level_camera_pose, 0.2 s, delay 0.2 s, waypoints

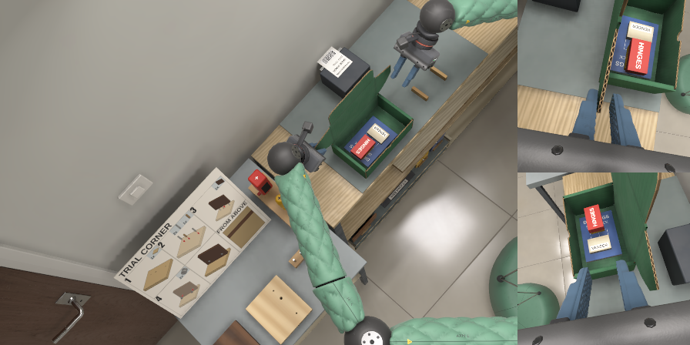R 89 1535 706, -45 77 -45, -71 0 71, 31. L -155 1587 526, 36 85 38, 72 0 -70, 16. Base. Camera 1751, -20 94 28, 98 21 0
R522884426455577455429500571031 L461897382536585538572500430016 B500500500

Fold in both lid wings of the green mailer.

R520889443463585461428501569023
